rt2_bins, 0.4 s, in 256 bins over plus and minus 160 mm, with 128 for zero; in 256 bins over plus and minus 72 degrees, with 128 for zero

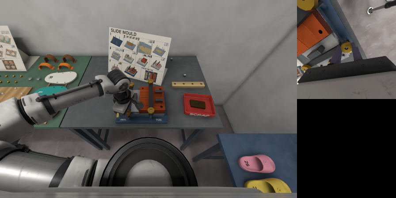R 536 107 80, 1 1 -100, -95 32 0, 31. Base. Head 0 54. Camera 243 0 604, 58 0 -81, 0 -100 0

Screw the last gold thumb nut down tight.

0 127 128 128 128 129 42 255 128 128 128 128 128
